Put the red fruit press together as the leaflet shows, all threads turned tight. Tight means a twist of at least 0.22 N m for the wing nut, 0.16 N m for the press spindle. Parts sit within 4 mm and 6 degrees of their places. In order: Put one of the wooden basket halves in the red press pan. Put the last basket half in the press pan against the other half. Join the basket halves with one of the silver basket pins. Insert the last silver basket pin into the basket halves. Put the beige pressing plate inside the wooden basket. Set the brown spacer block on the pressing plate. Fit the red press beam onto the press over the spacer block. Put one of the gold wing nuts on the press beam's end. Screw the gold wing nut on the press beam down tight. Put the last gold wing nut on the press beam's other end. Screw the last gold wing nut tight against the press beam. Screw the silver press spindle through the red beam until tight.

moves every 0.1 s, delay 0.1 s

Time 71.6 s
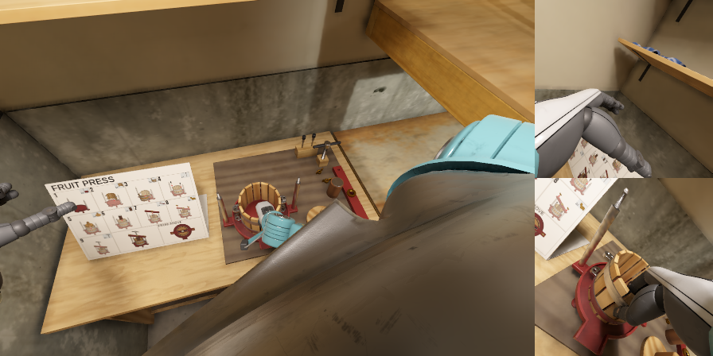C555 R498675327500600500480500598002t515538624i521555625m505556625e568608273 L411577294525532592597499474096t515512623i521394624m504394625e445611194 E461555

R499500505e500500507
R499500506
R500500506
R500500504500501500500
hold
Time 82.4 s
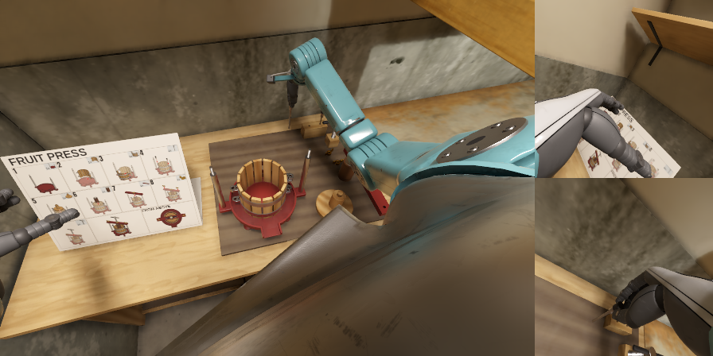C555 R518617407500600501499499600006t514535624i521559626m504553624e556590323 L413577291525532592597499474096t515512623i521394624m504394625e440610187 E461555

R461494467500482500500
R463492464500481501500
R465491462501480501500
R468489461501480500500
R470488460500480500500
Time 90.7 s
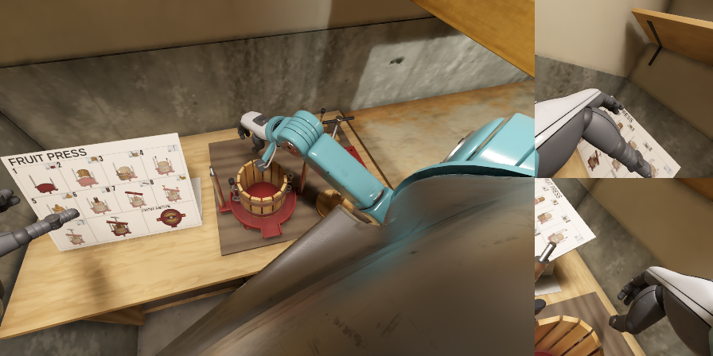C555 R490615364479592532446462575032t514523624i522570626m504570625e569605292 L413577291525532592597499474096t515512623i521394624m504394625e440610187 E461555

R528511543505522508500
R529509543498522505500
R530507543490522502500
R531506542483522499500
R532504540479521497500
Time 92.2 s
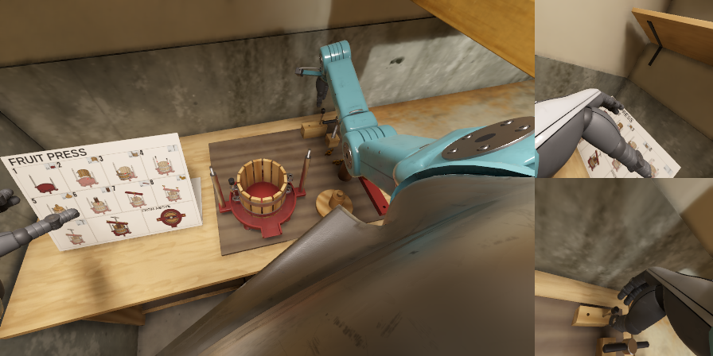C555 R548625423499600499528502596032t514523624i522570626m504570625e552585328 L413577291525532592597499474096t515512623i521394624m504394625e440610187 E461555

R508514506501500499500
R502506502
hold
hold
hold
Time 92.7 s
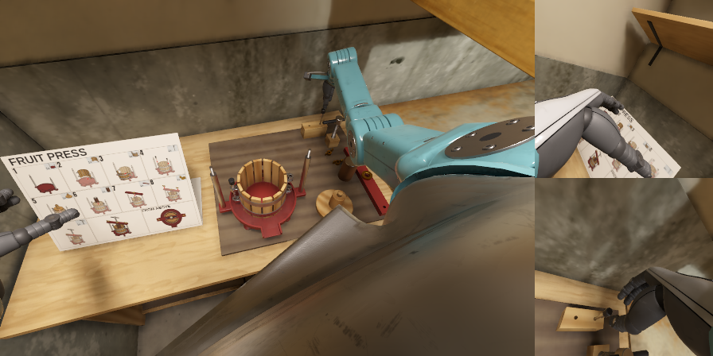C555 R553630426500600499528501596032t514523624i522570626m504570625e553582331 L413577291525532592597499474096t515512623i521394624m504394625e440610187 E461555

R500507500
R500513500501500500500
R500517500
R500518500t501504500i500495500m500497500
R499515500t501506500i500493500m500495500
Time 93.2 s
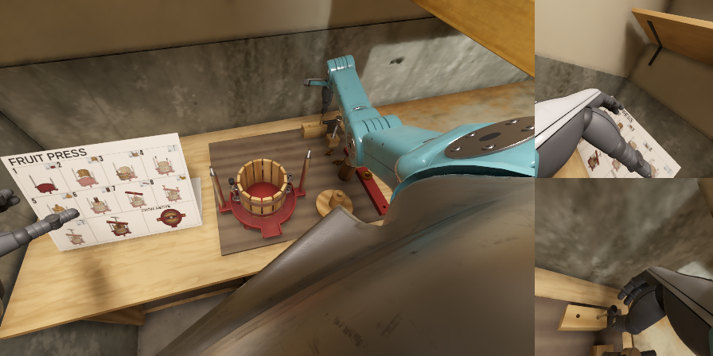C555 R554636426500600500528500596032t515523624i522570626m504570625e553583330 L413577291525532592597499474096t515512623i521394624m504394625e440610187 E461555

R499512500t500506500i500493500m500495500
R500507499t500505500i500493500m500495500
Rt500504500i500493500m500495500
Rt500504500i500493499m500495500
Rt500505500i499493499m500495500
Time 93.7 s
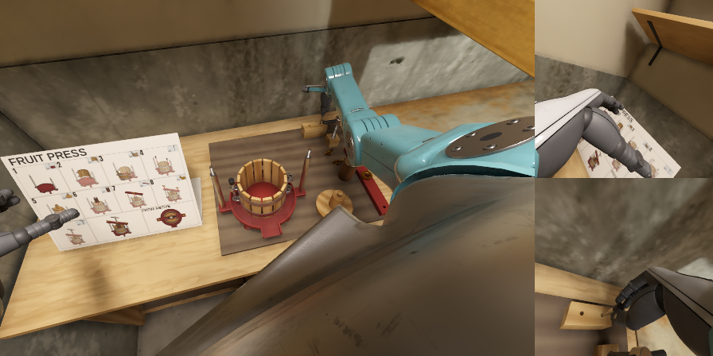C555 R553640426500600501528500596015t515531625i522559626m504562626e552583331 L413577291525532592597499474096t515512623i521394624m504394625e440610187 E461555

Rt500500499i499498500m500494500
Rm500494500
Rt501500500i500499499m500494500
Rm500494500
Rt501505499i500494498m500499499
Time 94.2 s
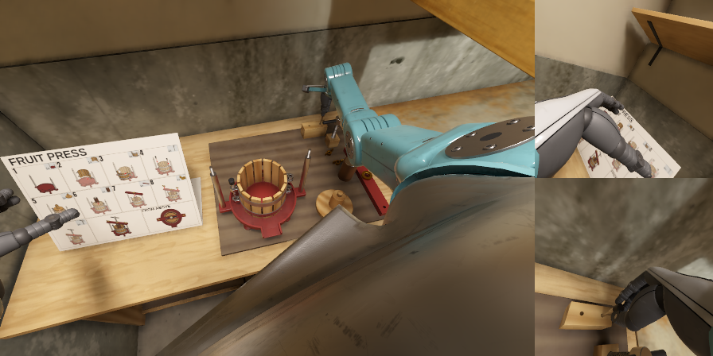C555 R553640426500600500528500596011t515530624i521558626m504554626e552583330 L413577291525532592597499474096t515512623i521394624m504394625e440610187 E461555

Rt501510497i499491497m500499498
Rt501512496i499490497
hold
R500498500t501511497i500489497m501498499
R500491500
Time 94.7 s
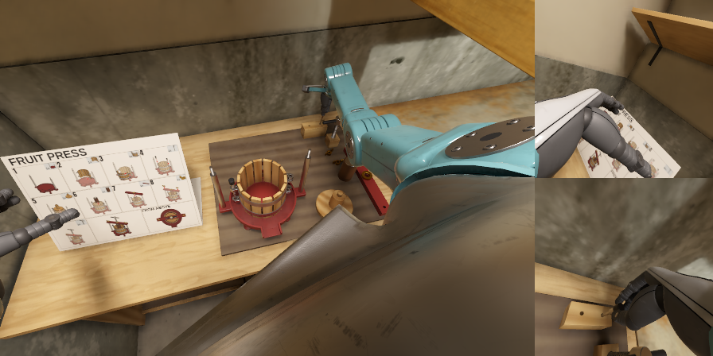C555 R553640426500600500528500596008t515533624i521557626m504554625e552583330 L413577291525532592597499474096t515512623i521394624m504394625e440610187 E461555

R500483500
R500473500
R500466500
R500461500500498500500
R499460498500495500500
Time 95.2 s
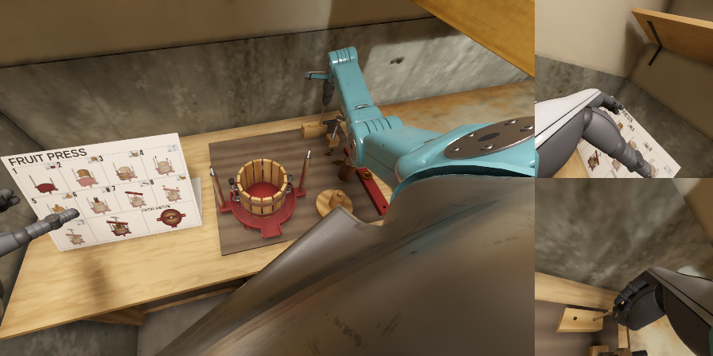C555 R553627426500600501528499596008t514532624i522556626m505553625e553583330 L413577291525532592597499474096t515512623i521394624m504394625e440610187 E461555

R495458489500489500500
R490458477500484500500t503512496
R485469464500480500500t503514496i498489496m500497499
R480483456500477500500t504516495i498488495e520521475
R478495451500475501500
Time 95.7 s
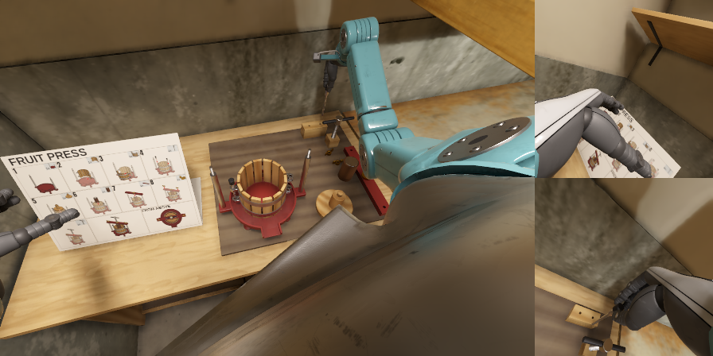C555 R548608415500600502502498600007t514533624i522556626m504553625e559587326 L413577291525532592597499474096t515512623i521394624m504394625e440610187 E461555

R477501449500474501500i498487495
R477501449501473501500
R477498450501472501500
R477494450500473500500
R478492450500474500500
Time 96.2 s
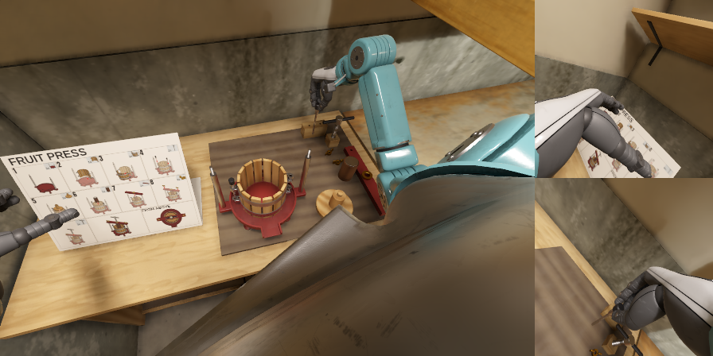C555 R536606388498600504454496589007t515533624i521556626m504553625e569597310 L413577291525532592597499474096t515512623i521394624m504394625e440610187 E461555

R478489450500475500500
R478487451500476500500
R478489453500478500500
R480492456500482501500
R485498467500487501500
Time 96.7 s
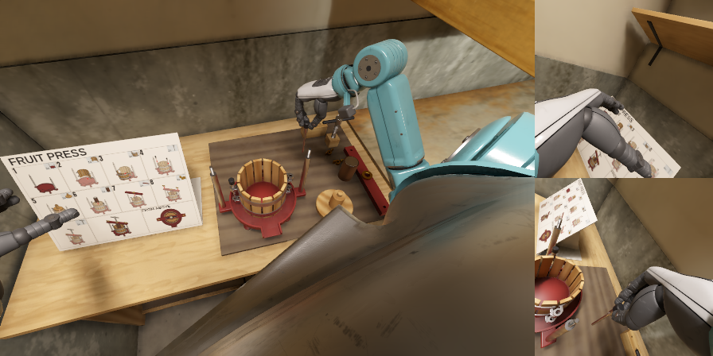C555 R525600362498600505421495562007t515533624i521556626m504553625e574599302 L413577291525532592597499474096t515512623i521394624m504394625e440610187 E461555

R490504479500492500500e497505489
R495505490t504514496i499488495m500498499
R498502498499499501500t504511497i499490496m500499500
hold
hold
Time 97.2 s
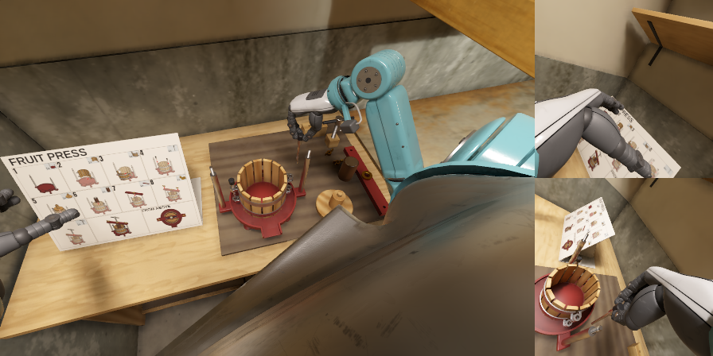C555 R521601354497600505415494553007t515533624i522556626m504553625e574601297 L413577291525532592597499474096t515512623i521394624m504394625e440610187 E461555

R500500500
R499500498
R498501496
R497502495499500500500
R497503495
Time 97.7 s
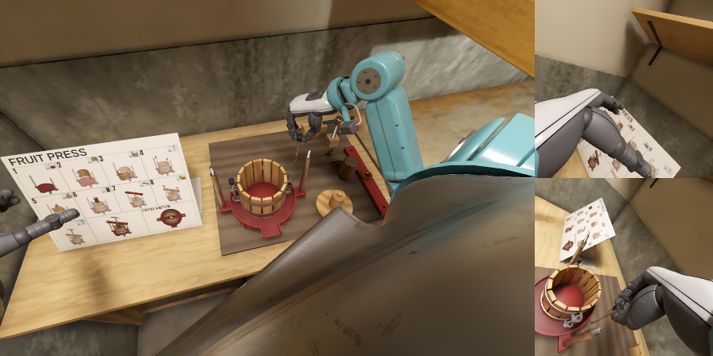C555 R520601353496600505415494553007t516532624i522557626m504553625e573602297 L413577291525532592597499474096t515512623i521394624m504394625e440610187 E461555

R497503495
R497502495499500500500
R497501496
R498502496
R498502496
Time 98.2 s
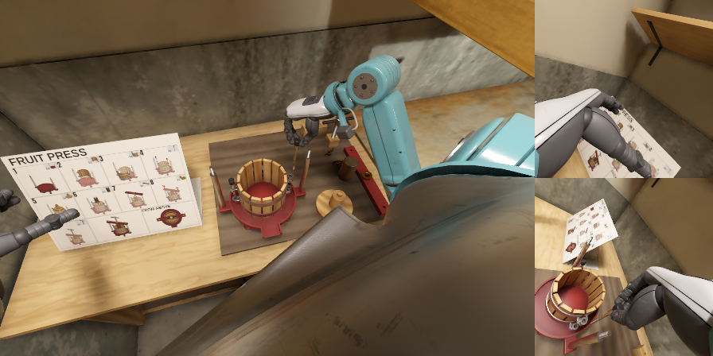C555 R519603351496600503415495553007t516532624i522557626m504553625e573602295 L413577291525532592597499474096t515512623i521394624m504394625e440610187 E461555

R497502495499500501500
R497502495
R497502496
R497502496
R498503496499500500500t501512497
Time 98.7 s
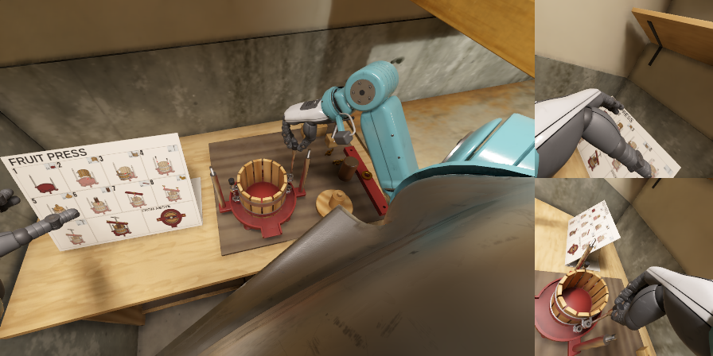C555 R517604348495600502416495553007t516532624i522557626m504553625e572603293 L413577291525532592597499474096t515512623i521394624m504394625e440610187 E461555

R499505497
R500506499
R500506500
R500505499
R499505499
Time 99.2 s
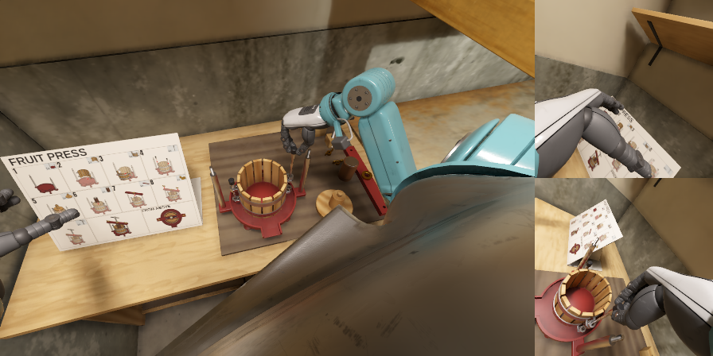C555 R517607347495600501416495553007t515533624i522557626m504553625e573604291 L413577291525532592597499474096t515512623i521394624m504394625e440610187 E461555

R500506499
R500506500
R500505501
R500503501
hold
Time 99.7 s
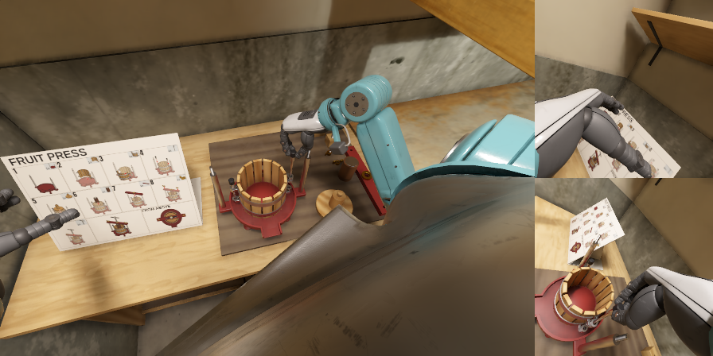C555 R517609347495600502416495553007t515533624i522557626m504553625e573604289 L413577291525532592597499474096t515512623i521394624m504394625e440610187 E461555

hold
R500504500
R500509500
R500515500
R500519499
R500520499
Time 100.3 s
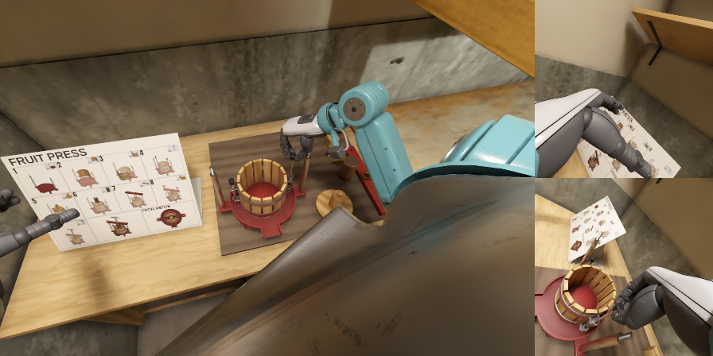C555 R517613347496600501416495553007t515533624i522557626m504553625e573605286 L413577291525532592597499474096t515512623i521394624m504394625e440610187 E461555

R500519500
R500516500
R500513500e497503491
R500511500
R500510500
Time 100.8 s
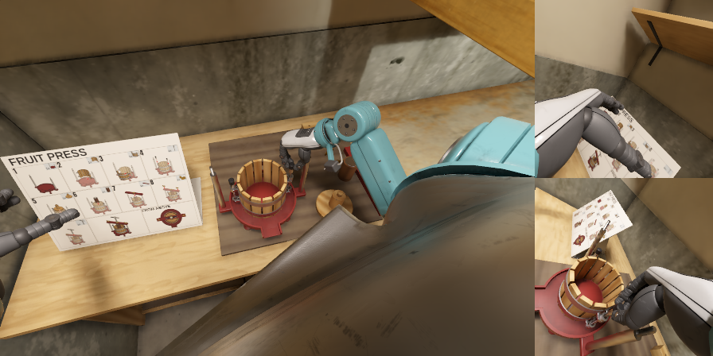C555 R517622347495600501416495553007t515533624i522557626m504553625e573606280 L413577291525532592597499474096t515512623i521394624m504394625e440610187 E461555

R500509499t503512496i499489496m500500499
R501508499
R501505499
hold
hold
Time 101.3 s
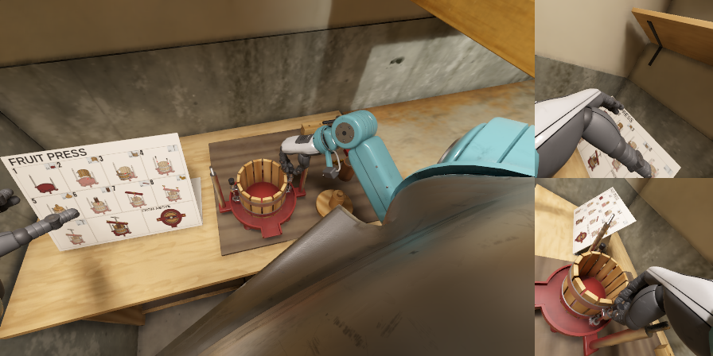C555 R517627347495600502416495553007t515533624i522557626m504554625e573606278 L413577291525532592597499474096t515512623i521394624m504394625e440610187 E461555

hold
Rt502506498i499494498
Rt500500501i500499500
Rt500499500i500501500m500501500
Rt500499500i500502500m500502500
Rt500498499i500502499m500503500
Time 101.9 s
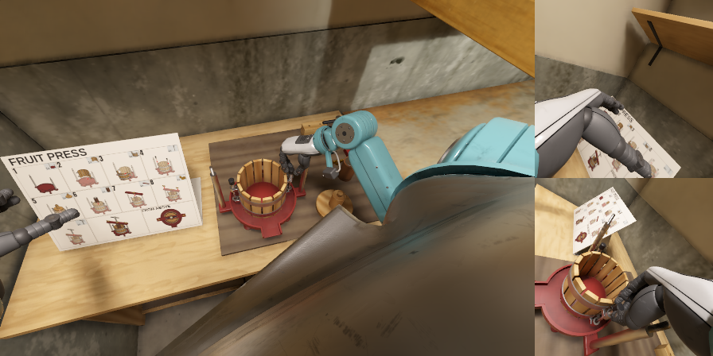C555 R517627347495600502416495553010t515531625i522558627m504554625e573606278 L413577291525532592597499474096t515512623i521394624m504394625e440610187 E461555

Rt500497500i500503500m500504500
Rt500493500i500509499m500510500
Rt500495500i499508499
Rt500498500i499505499
Rt500502500i499501500m500503501
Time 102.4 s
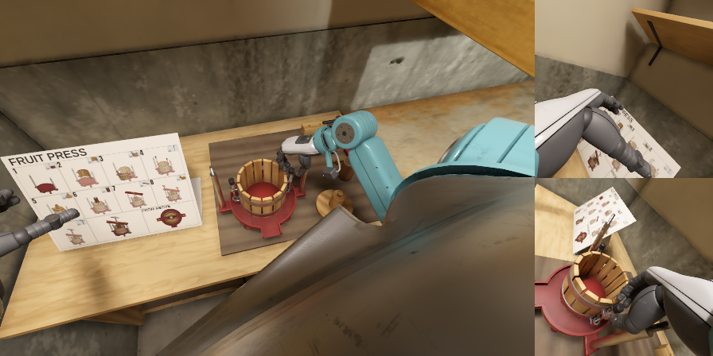C555 R517627347495600502416495553025t515525624i522566625m504564625e573606278 L413577291525532592597499474096t515512623i521394624m504394625e440610187 E461555

hold
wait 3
R500498500e503497501 L500498500e504499502
R500492500e512488504 L500492500e512495506
R500485500e519476507 L501485500e518488508
R500478500e521469508 L501478500e519482510
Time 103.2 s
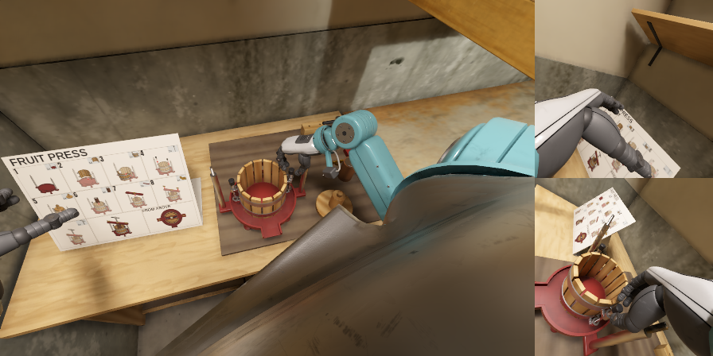C555 R517627347496600501416496553024t515528624i521566625m504566625e575605279 L413577291525532592597499474096t515512623i521394624m504394625e442610189 E461555

R500474500e520467509 L500474500e516480512
R500473500e517468509 L500474500e512480512
R499477500e512472506 L499477500e510480507
R500479500e510472505 L500479500e509479505
R500480500e510472505 L500480500e510479504
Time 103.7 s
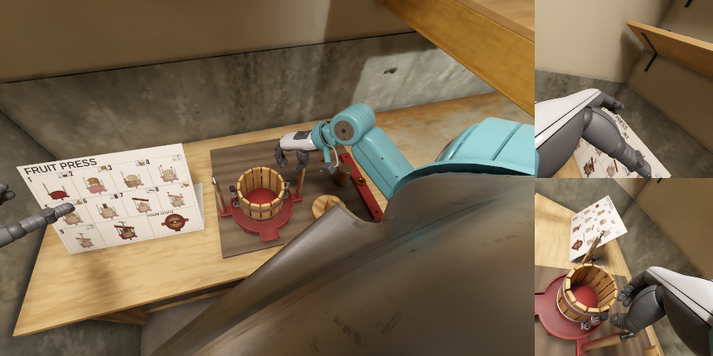C555 R516625348496600502416495553024t515528624i521566625m504566625e583600285 L412575293525532592597499474096t515512623i521394624m504394625e448611195 E461555

R500480500e511471505 L500480500e510479505
R500480500e512470506 L500479500e510479506
R500483500e512470505 L500482500e512479504
R500489500e511473505 L500489500e513482501
Re509484504 Le510491501
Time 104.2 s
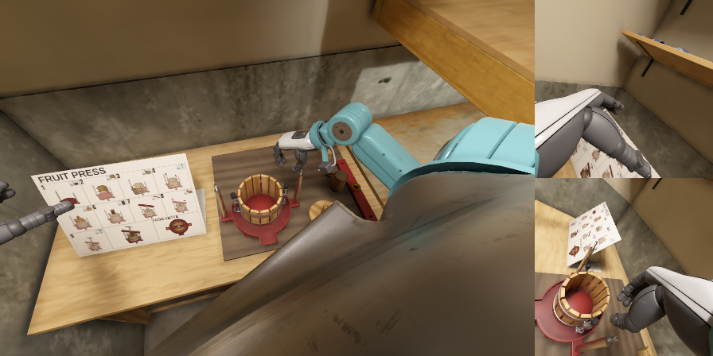C555 R515626349496600501416496553024t515528624i521566625m504566625e588596289 L411576294525532591597499474096t515512623i521394624m504394625e453611199 E461555

hold
hold
hold
hold
R504492500502502500500t500495500i500504500m500504500
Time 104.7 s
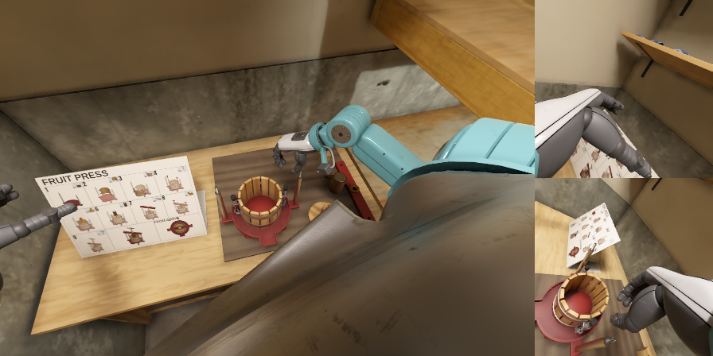C555 R515627349495600501416495553024t515528624i521566625m504566625e590594290 L411577294525532591597499474096t515512623i521394624m504394625e456611199 E461555

R509487501504505501500t500490500i500510500m500510500
R521495502511509503500t500485500i500515500m500515500 L500500500
R533508504518512504500t500487500i500513500m500513500
R537516501523514505500
R536520498525515504500
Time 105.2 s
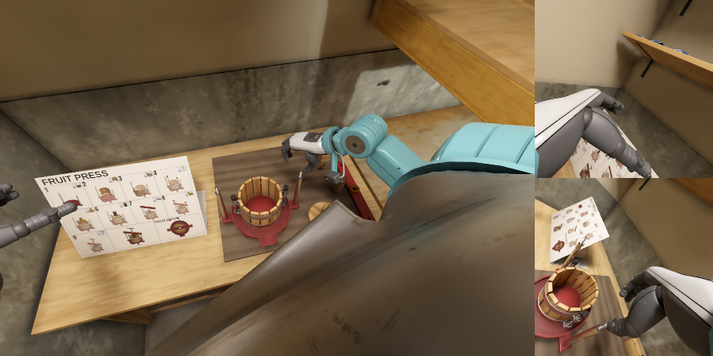C555 R523625351493598517423483562051t515514624i521580626m504580626e594594276 L411577294525532591597499474096t515512623i521394624m504394625e455611199 E461555

R537524493523517503500
R537528488517518503500
R535529485503519503500
R532530485488519503500
R523531490479517503500
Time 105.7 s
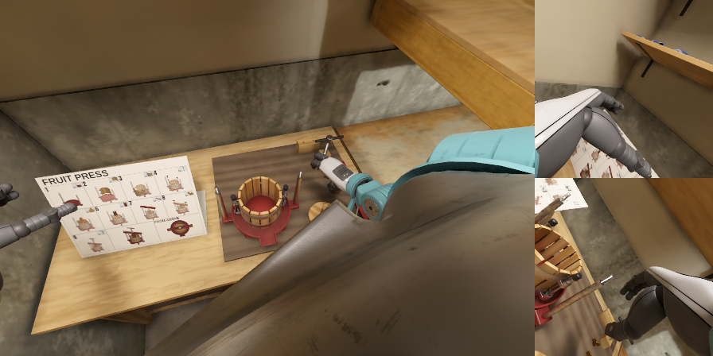C555 R543638348498588548446459574058t515511624i521583625m504583626e584594242 L411577294525532592597499474096t515512623i521394624m504394625e455611200 E461555

R515533494475514503500e495510515
R510537498474513503500e509508529
R507539500477513502500e513506534
R504533501484510501500e509504527
R502523500492506500500e505502516
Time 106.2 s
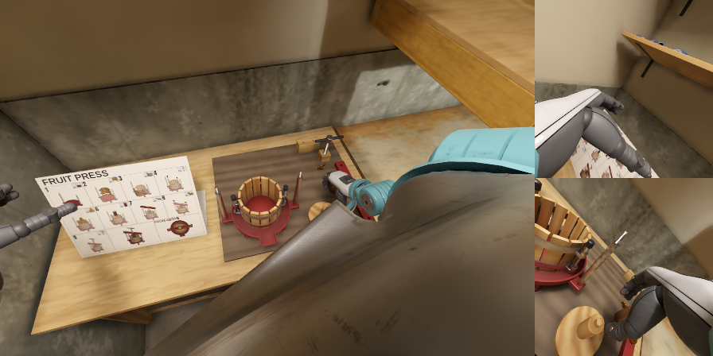C555 R551658343501600507472493596058t515511624i521583625m504583626e582598250 L411577294525532592597499474096t515512623i521394624m504394625e455611199 E461555

R500511500497503500500e503501507
hold
R500500500
hold
R500501500
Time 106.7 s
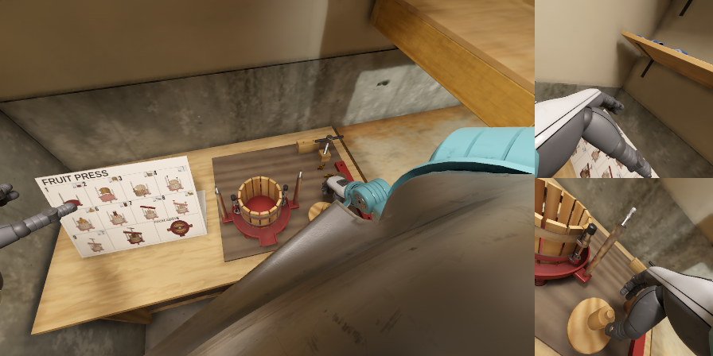C555 R552664343501600500477501597058t515511624i521583625m504583626e584599254 L411577294525532592597499474096t515512623i521394624m504394625e455611199 E461555

R500505500
R500510500501500501500
R500517500
R500522501
R499521501
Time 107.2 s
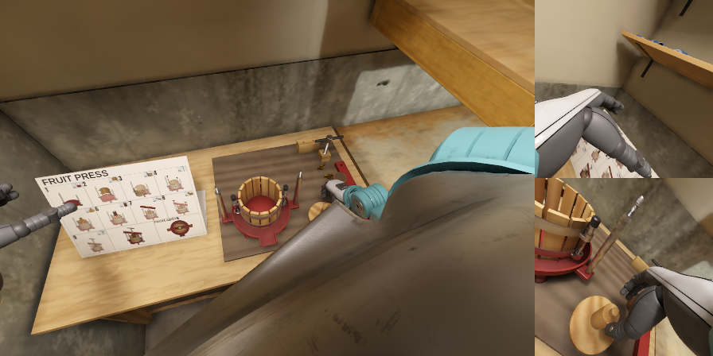C555 R552670343500600500477500597058t515511624i521583625m504583626e583599254 L411577294525532592597499474096t515512623i521394624m504394625e455611200 E461555

R500516500t500504500i500497500m500497500e500501506
R500512500t500506500i500495500m500495500
R500510500i500495500m500495500
R500506500t500505500i500495500m500495500
Rt500504500i500495500m500495500
